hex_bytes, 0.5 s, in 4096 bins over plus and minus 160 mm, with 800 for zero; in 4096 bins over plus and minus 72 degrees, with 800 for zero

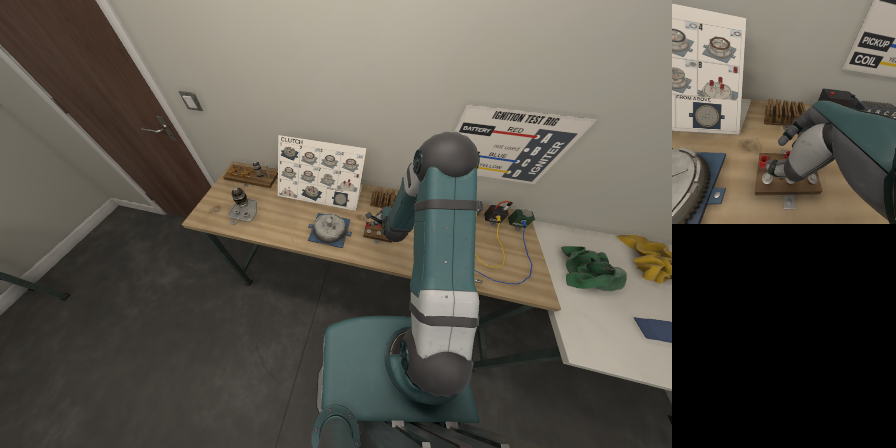R 164 758 574, -41 85 34, 59 -4 80, 16, tips 15 23 124, 16 65 124, 6 43 74. Base. Head 1 54. Camera 876, 0 81 59, 100 0 0

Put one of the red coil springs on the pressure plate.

5279937A571C95597FD958017C88087EE889829801802815800800800800800
